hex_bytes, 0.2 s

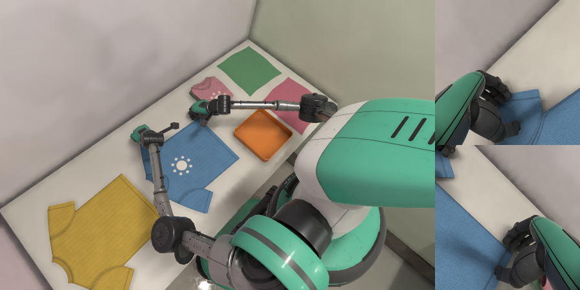R 9 977 633, 0 100 0, -80 0 59, 39, tips 15 20 124, 21 74 126, 4 74 126, -12 75 122, -27 76 109. L -197 976 512, 0 100 0, 61 0 -79, 39, tips 15 -20 124, 21 -74 125, 4 -74 125, -12 -75 122, -27 -76 109. Base. Camera 992, 9 88 46, 100 -10 0

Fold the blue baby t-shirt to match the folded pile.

8008008008008008009438008008008007FF7F38008008008008008008008008008007FC8048008008009638008008007FF7FD80D80080280F800800800800800800800800800
